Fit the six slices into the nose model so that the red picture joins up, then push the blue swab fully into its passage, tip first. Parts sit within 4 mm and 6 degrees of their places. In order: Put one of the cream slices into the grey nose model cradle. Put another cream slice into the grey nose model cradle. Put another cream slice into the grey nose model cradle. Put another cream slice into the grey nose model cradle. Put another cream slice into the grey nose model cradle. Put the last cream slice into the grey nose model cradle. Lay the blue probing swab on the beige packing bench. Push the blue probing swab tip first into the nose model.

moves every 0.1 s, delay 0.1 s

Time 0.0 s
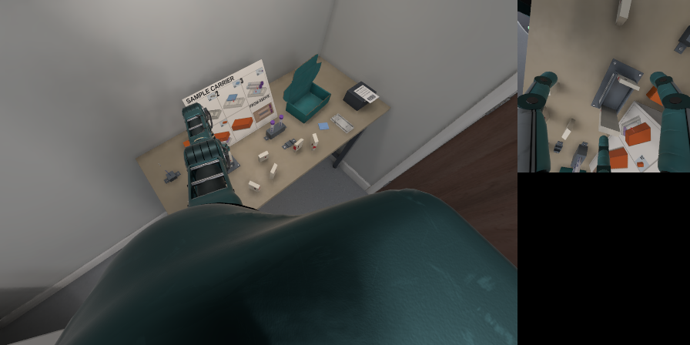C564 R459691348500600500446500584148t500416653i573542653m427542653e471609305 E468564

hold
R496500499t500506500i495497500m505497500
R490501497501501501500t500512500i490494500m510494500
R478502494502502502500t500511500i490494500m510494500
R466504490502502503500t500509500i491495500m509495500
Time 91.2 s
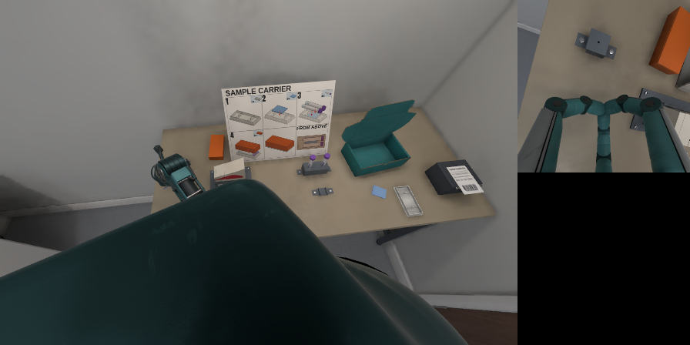C560 R431678339506595531599498488000t500493636i508504637m493504637e486634268 E564560

R507512489486513505500
R506511488486512505500
R506510488486512504500
R506510489488511504500
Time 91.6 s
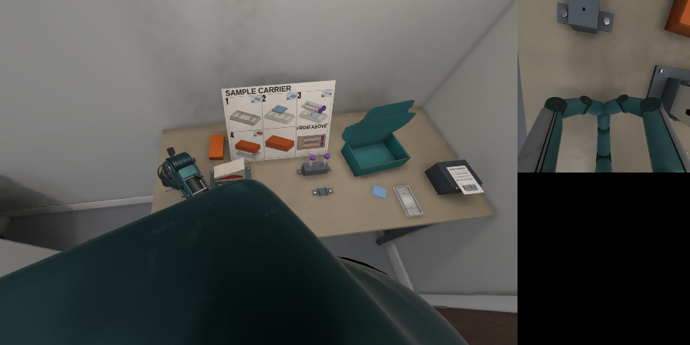C560 R433683333503599510595500470000t500493636i508504637m493504637e488634270 E564560

R504507492491508503500
R503505495495505502500
R502502498497503501500
hold
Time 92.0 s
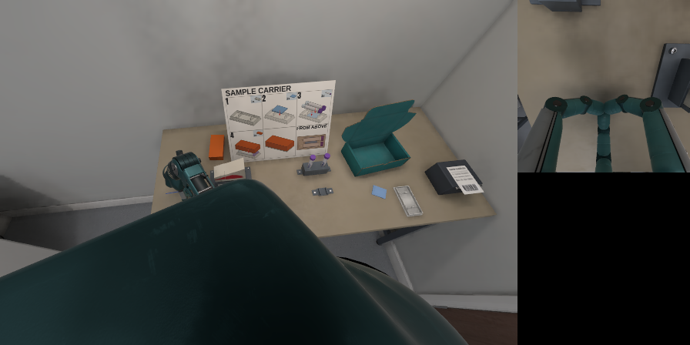C560 R434685331500600501592500462000t500493636i508504637m493504637e489635270 E564560

hold
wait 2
R500503499500502499500
R500506499500504498500
R500510499500505497500
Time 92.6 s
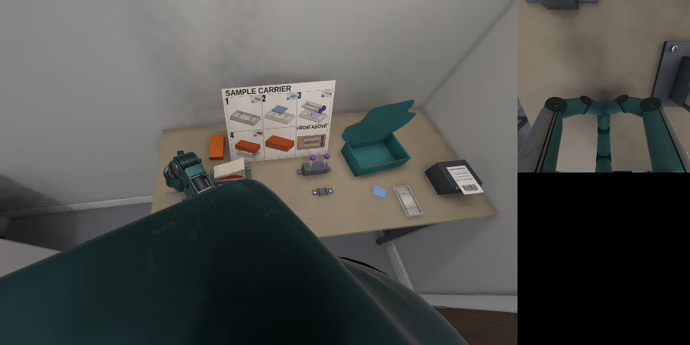C560 R435686330501600500592499460000t500493636i508504637m493504637e488635270 E564560

R499511500501505498500
R500510499
R500506499500501499500t500504498
R501503500t500500499i498499497m502499497
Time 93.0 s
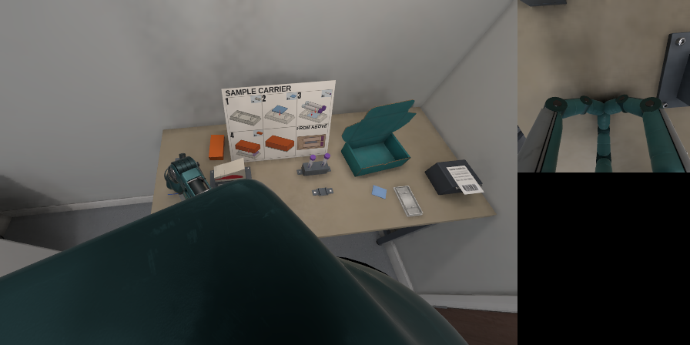C560 R435690330503600500589497455000t500493636i508504637m493504637e488635269 E564560

Rt500494500i503502499m496502499
Rt500490500i507504499m492505499
Rt500490501i507504500m492505500
Ri506503501
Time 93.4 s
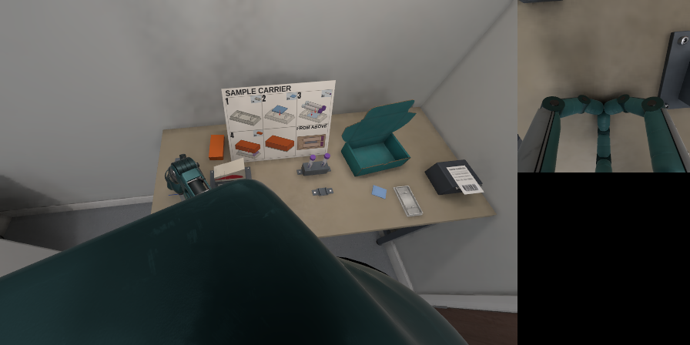C560 R435691330504600500589496455010t500486636i511506636m489507636e488635269 E564560

Rt500496501
hold
hold
hold
